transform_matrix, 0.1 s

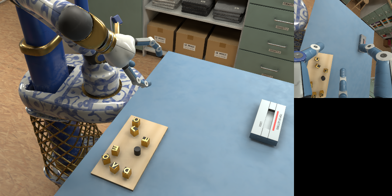R 303 -211 1084, 48 51 -71, 86 -41 30, 89, tips 0 -58 147, 43 25 147, -43 25 147. Base. Camera 504 -903 1604, -20 72 -66, 96 27 0
matrix: 0.140 0.863 0.485 0.303 0.757 -0.409 0.510 -0.211 0.638 0.296 -0.711 1.084; gripper: 0.089; thumb: 0.000 -0.058 0.147; index: 0.043 0.025 0.147; middle: -0.043 0.025 0.147
base: 0.000 0.000 0.000

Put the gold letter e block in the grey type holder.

matrix: 0.149 0.891 0.429 0.287 0.891 -0.309 0.332 -0.238 0.428 0.333 -0.840 1.065; gripper: 0.071; thumb: 0.000 -0.049 0.147; index: 0.033 0.019 0.147; middle: -0.033 0.019 0.147
